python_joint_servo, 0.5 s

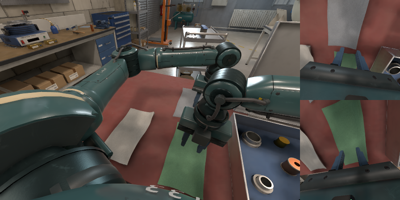R joints 109 0 -100 102 -73 73 -100, 318 99 82, -1 7 -100, 31 -95 -7, 36. L joints 89 32 -83 89 88 -101 74, 499 156 81, -3 8 -100, 30 -95 -8, 36. Torso joints 281. Base. Head 43 40. Camera 91 58 419, 56 52 -64, 68 -73 0
right.servo_j([1.896, -0.002, -1.743, 1.778, -1.277, 1.274, -1.737])
right.gripper.move(0.036)
left.servo_j([1.558, 0.562, -1.451, 1.549, 1.537, -1.760, 1.284])
left.gripper.move(0.036)
torso.move(0.281)
base.move(0.000, 0.000, 0.000)
head.move(0.751, 0.699)

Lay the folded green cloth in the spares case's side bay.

right.servo_j([1.895, -0.003, -1.743, 1.777, -1.277, 1.275, -1.738])
base.move(-0.022, -0.043, 0.027)
head.move(0.750, 0.699)
